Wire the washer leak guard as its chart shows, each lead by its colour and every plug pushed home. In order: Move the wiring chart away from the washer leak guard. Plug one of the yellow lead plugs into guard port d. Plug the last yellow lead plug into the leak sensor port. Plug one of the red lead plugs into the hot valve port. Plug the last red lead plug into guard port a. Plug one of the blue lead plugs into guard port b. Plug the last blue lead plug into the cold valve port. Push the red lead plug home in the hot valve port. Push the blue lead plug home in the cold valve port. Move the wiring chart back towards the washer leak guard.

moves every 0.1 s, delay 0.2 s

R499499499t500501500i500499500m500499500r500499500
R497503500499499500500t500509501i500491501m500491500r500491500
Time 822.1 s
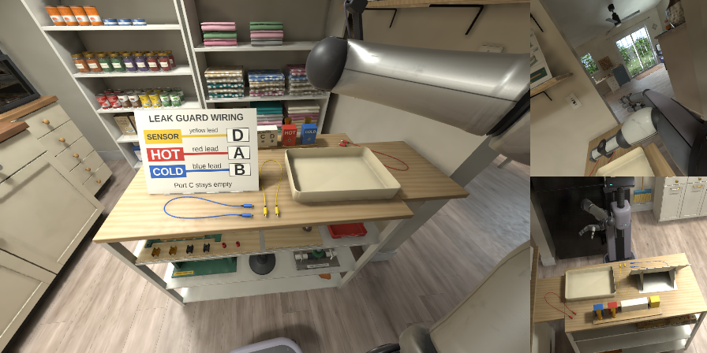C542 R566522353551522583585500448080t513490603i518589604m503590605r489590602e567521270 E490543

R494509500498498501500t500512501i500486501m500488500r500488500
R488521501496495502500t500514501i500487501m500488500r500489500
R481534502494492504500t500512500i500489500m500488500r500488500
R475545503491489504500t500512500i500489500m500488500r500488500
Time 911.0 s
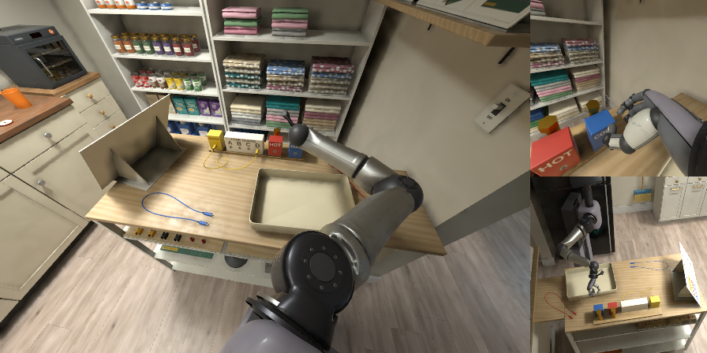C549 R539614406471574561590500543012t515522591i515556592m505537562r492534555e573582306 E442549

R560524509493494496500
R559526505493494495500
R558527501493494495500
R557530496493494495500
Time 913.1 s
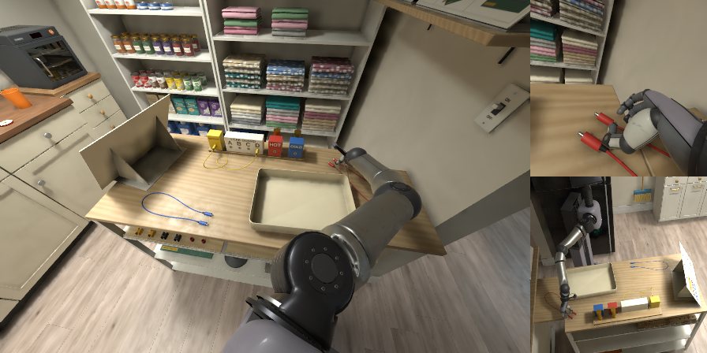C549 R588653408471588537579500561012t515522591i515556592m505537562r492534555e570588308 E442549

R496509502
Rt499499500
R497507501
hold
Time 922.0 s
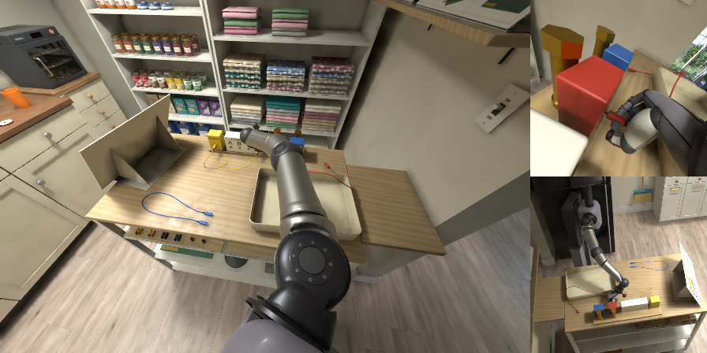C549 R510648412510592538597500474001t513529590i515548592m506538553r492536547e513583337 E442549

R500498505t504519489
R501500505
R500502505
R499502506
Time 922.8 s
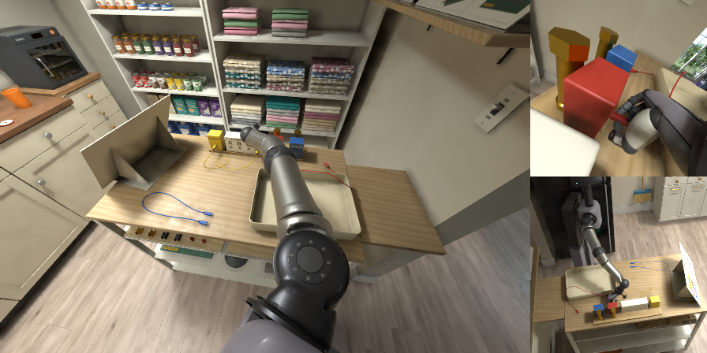C549 R510648415510592538597500474000t511531588i515548592m506538553r492536547e508586337 E442549

R501497503
R502498503
R501499503
R500499503
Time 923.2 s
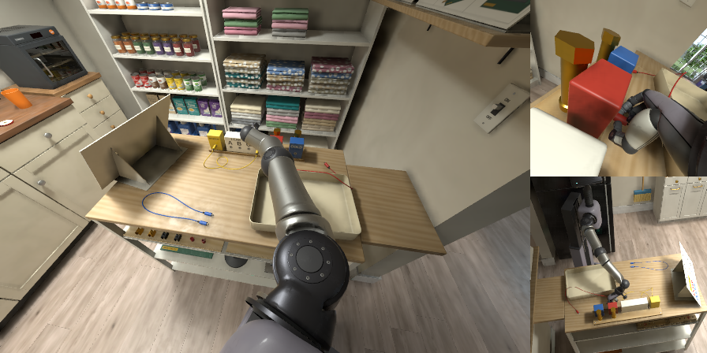C549 R510648415510592538597500474000t511531588i515548593m505538553r492536547e506586337 E442549

hold
hold
hold
R500499501
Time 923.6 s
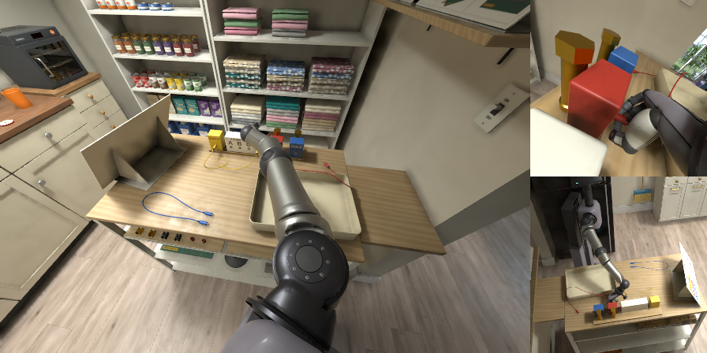C549 R510648416510592538597500474000t511531588i515548593m505538553r492536547e506587337 E442549

R501498497
R501498495
R501497493
R501497493
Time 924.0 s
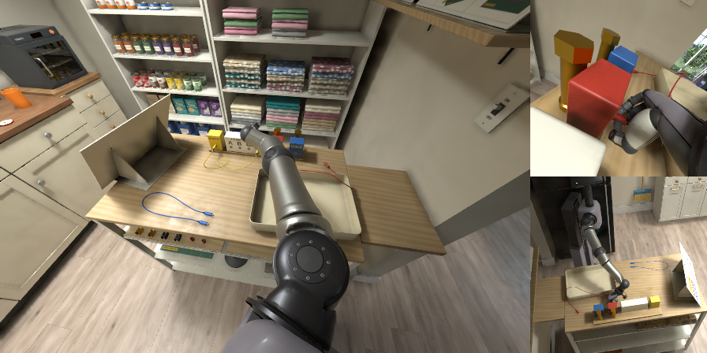C549 R510648414510592538597500474000t511531588i515548593m506538553r492536547e509585337 E442549

R500497493t505517491i504481486
R500497493t505519489i505480484
hold
hold
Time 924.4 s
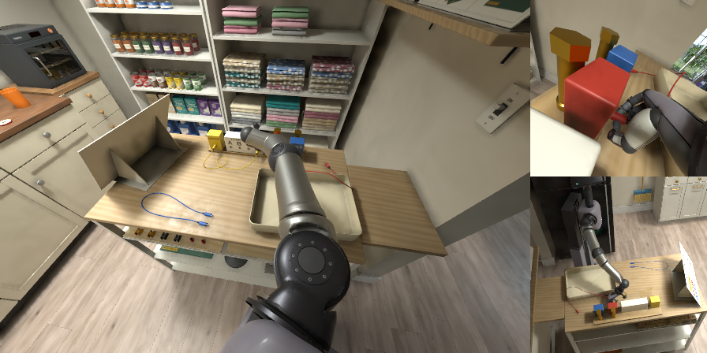C549 R510648412510592538597500474000t513530589i516547593m506538553r492536547e512583336 E442549

Ri505480484
hold
R500497497
hold
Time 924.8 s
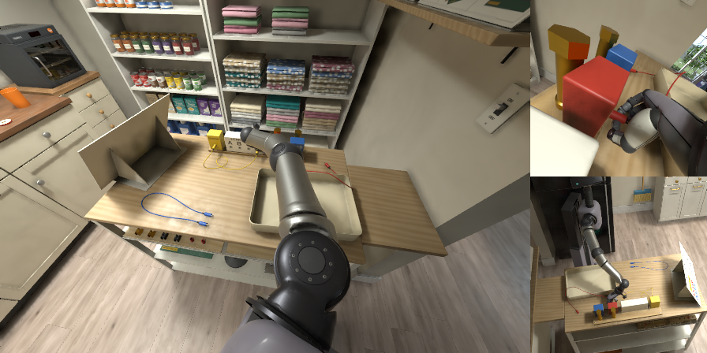C549 R510648412510592537597500475000t513531589i515545593m506538552r492536547e512583336 E442549

R500497497
hold
Rt504520488
Rt504515492i504485487m500500501r500500501
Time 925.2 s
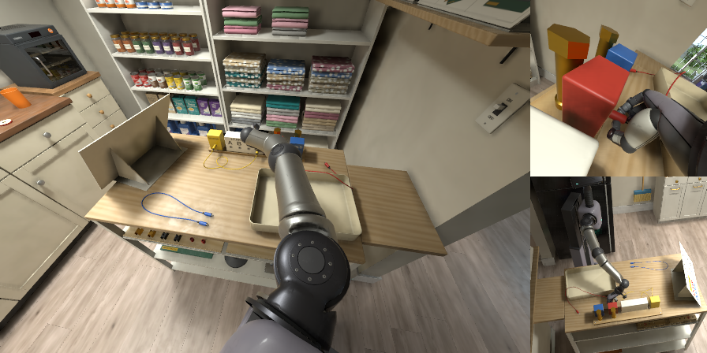C549 R510648412510592537597500474000t513531589i516545593m506538552r492536547e512583336 E442549

Rt502504499i501498495m500499503r500499504
Rt501494501i499509498m500497507r500500506
Rt501491502i499511498m500499506r500498508
Rt501490502i499510499m500500505r500499507
Rt500495500i499506500m500501505r500499506
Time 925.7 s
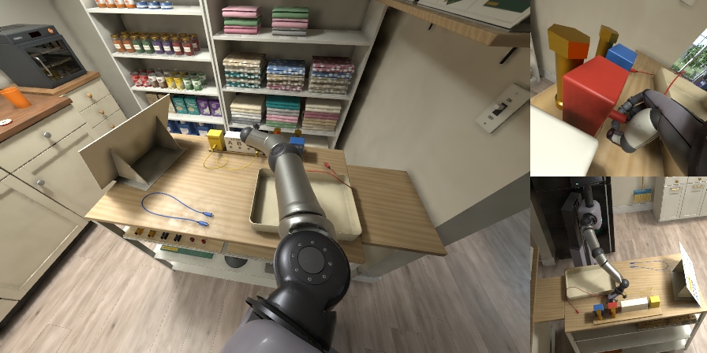C549 R510648412510592538597500474003t514528590i515551592m506536557r492535551e512583337 E442549

Rt500499499i500501500
R500499499m500500502
R500494496
R499487492i500499500r499500500
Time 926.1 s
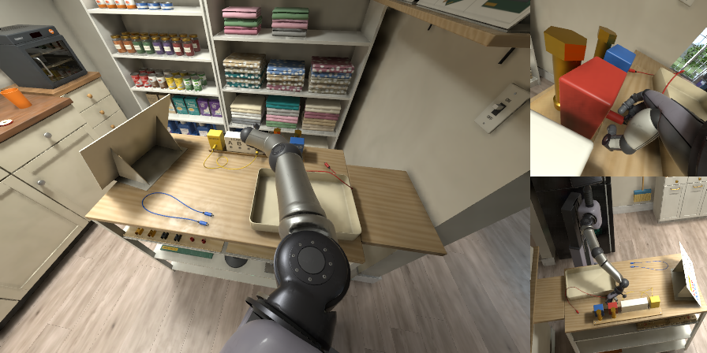C549 R510648413510592538597500474014t514521591i514558591m506537562r492534557e512583337 E442549

R499479489r500500498
R500475487500499500500
R503473486501497500500r500500498
R506473485502495501500
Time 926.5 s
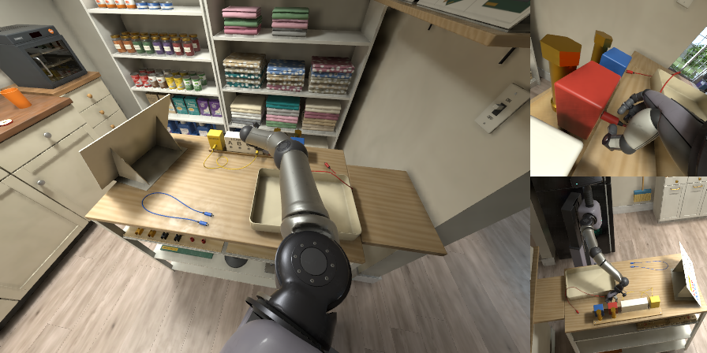C549 R510644411510592538597500474012t514522590i514557591m506537562r491534558e516580337 E442549

R511475485502493501500
R516477486503492501500
R522480486503490501500
R528482487504488502500
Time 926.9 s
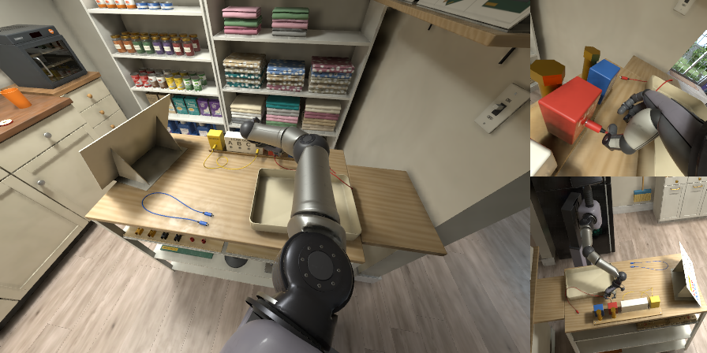C549 R513634406507591540598501481012t515522590i514557591m506537562r491534556e533575335 E442549

R536485487504487502500
R542487488505487502500
R549492489504487503500
R554496489503487503500
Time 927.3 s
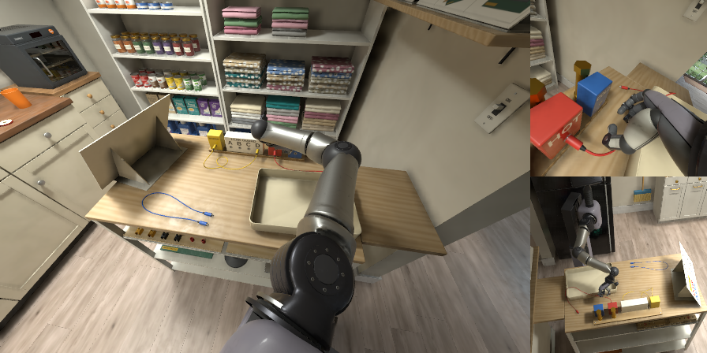C549 R523628401498589545600504496012t515522590i514557591m506537562r491534556e553579326 E442549

R558502490501487503500e545514454
R561507491500487503500
R561511492499487503500
R560515493498487503500
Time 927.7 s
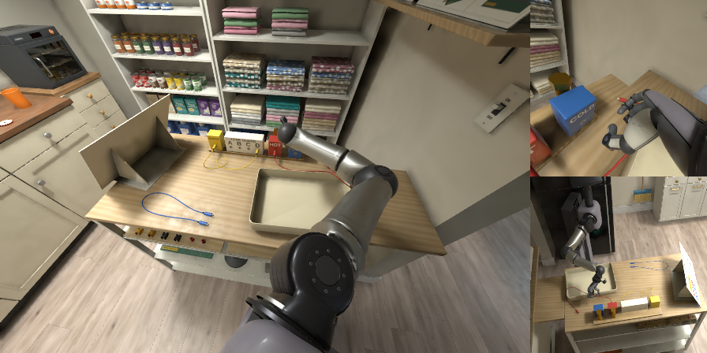C549 R542628398487588546599508512012t515522590i514557591m506537562r491534556e569585311 E442549

R558519494497488502500
R556523494496489502500
R549527497497490501500
R540529499497492501500
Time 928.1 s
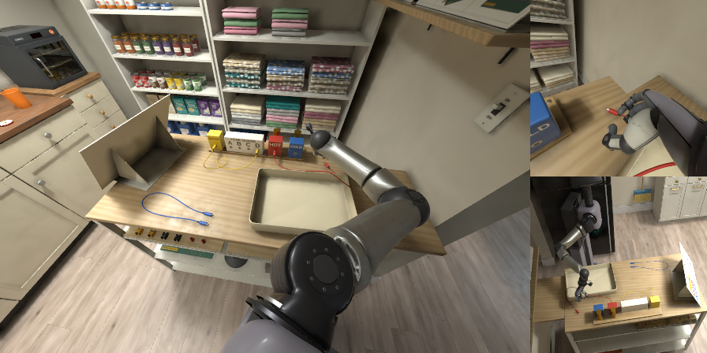C549 R563634396477588541595512527012t515522590i514557591m506537562r491534556e576587299 E442549

R526527502498495501500
R513523503
R504515503500499500500
hold
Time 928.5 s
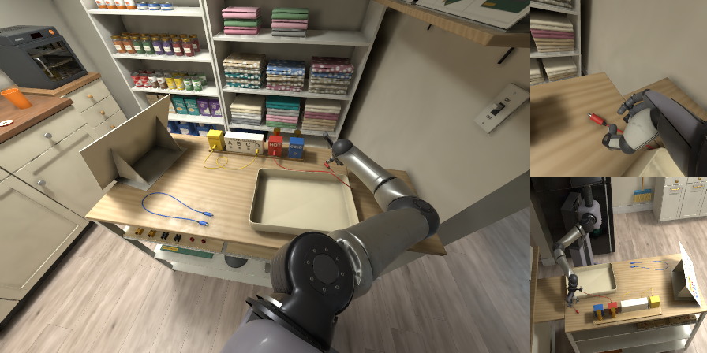C549 R576643395472589535593515535012t515522590i514557591m506537562r491534556e577588297 E442549

hold
hold
hold
hold
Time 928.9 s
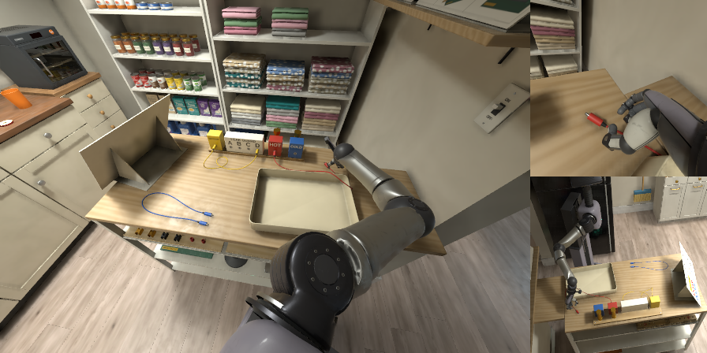C549 R577647396472589535592515536012t515522590i514557591m506537562r491534556e576589298 E442549

R498499500
hold
R498499500
R498499500
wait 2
R496504504
R494509509
R492513513499499499500
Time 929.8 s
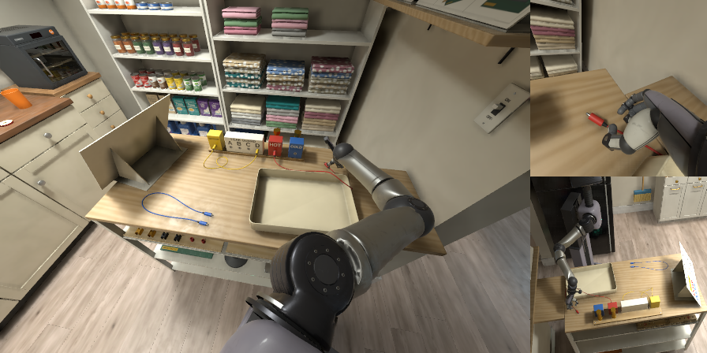C549 R577647397472589535592515536012t515522590i514557591m506537562r491534556e576589298 E442549

R491515515
R492515512
R494514508
R496512504
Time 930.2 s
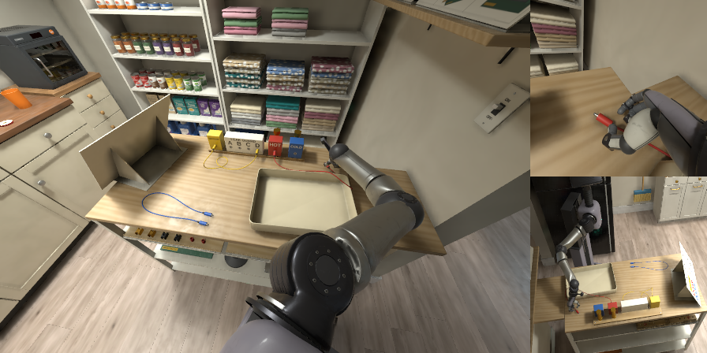C549 R574652401472590534592515536012t515522590i514557591m506537562r491534556e572590304 E442549

R497510502
R498506501
hold
hold
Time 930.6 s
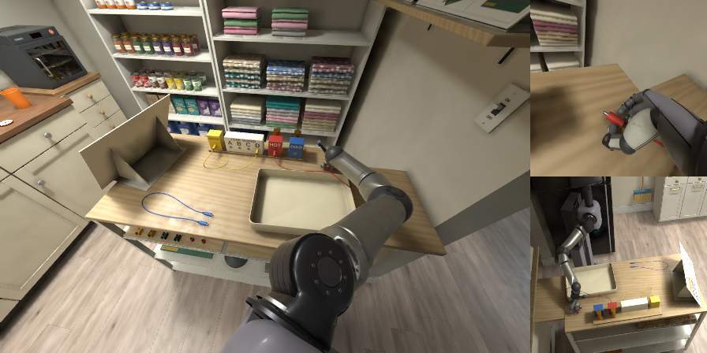C549 R573656403472590534592515536012t515522590i514557591m506537562r491534556e570591307 E442549

hold
Rt500505500i500496501
hold
R498501499i500496500
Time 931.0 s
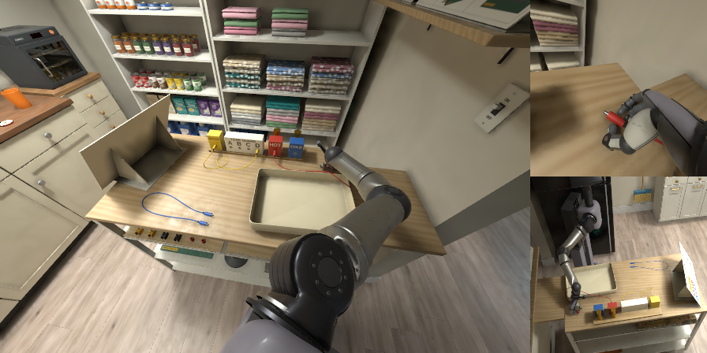C549 R573656403472590534592514536012t515522590i514557591m506537562r491534556e570591307 E442549

Ri501495500
Rt500501500
Rt500502500i500496500
R499500500t500500499i500499499
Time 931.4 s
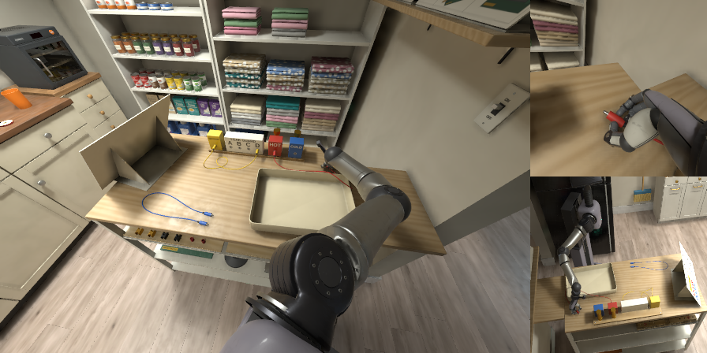C549 R573657403472590534592514536005t515527590i515552591m506536562r491534556e570591307 E442549

Rt501504498i501496498m500500498r500500498
Rt501507496i501493496m500500497
Ri501494497r500500497
Rt500508497i501493497m500500497
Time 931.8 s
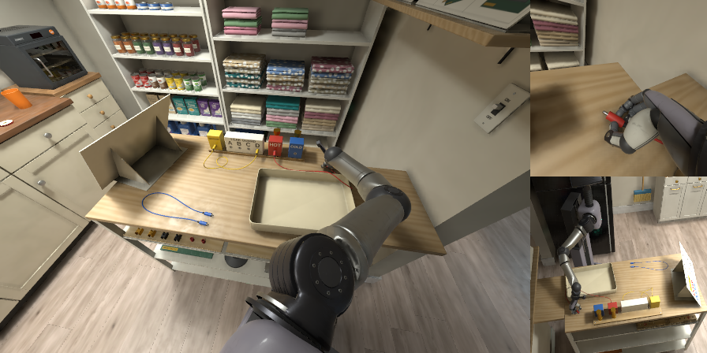C549 R573657403472590534592515536003t515527590i516549591m506537561r491534555e570591307 E442549

Rr500500498
Rm500500497r500500498
Rt501506498i501494498r500500498
R499500499t501503499i501497499m500500497r500500498
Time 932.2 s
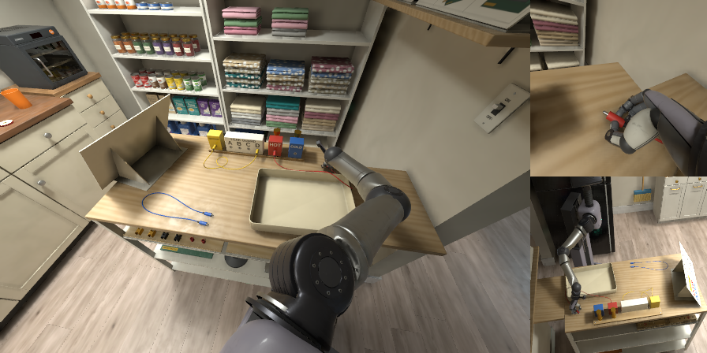C549 R573657403472590534592515536002t514528590i515549591m506537558r491534552e570591307 E442549

Rr500501498
Rr500501498
Rt500505498i500496498m500501498r500501498
Rt500506498i500495498
Rt501507497i501494497r500501499
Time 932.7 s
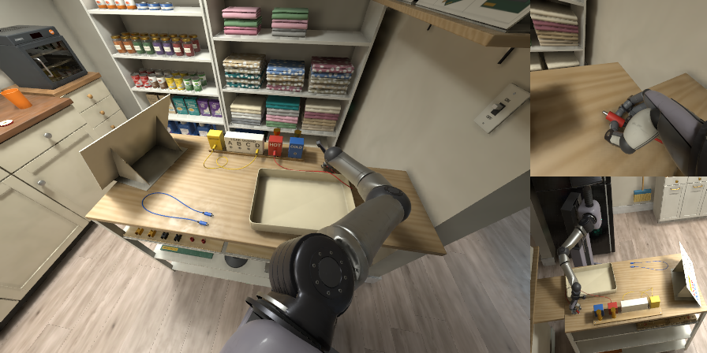C549 R573657403472590534592515536003t515527590i515549591m506537553r491535548e570591307 E442549

Rt501508497i501493497r500501499
Rt501508496i502492496
R499495499t501509496
R500484499
R500469499t501506497i500494497
